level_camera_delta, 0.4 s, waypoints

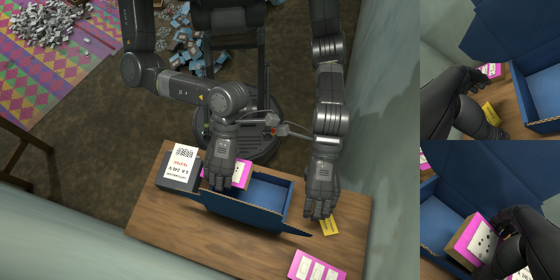R -42 724 235, 0 100 0, -27 0 -96, 72, tips 15 -1 125, 21 87 126, 4 85 125, -12 83 121, -28 85 109. L 158 757 171, -3 99 -14, 14 14 98, 86, tips 15 4 125, 21 -97 126, 4 -97 125, -13 -96 122, -27 -96 107. Base. Camera 865, -12 90 41, 99 13 0

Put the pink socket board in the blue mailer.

R561518457500506500485t499514501i500496500m500493499r500497501l500500500 L567558449517463500510t500508498i500491498m500491500r500490500l500491496 B500500500
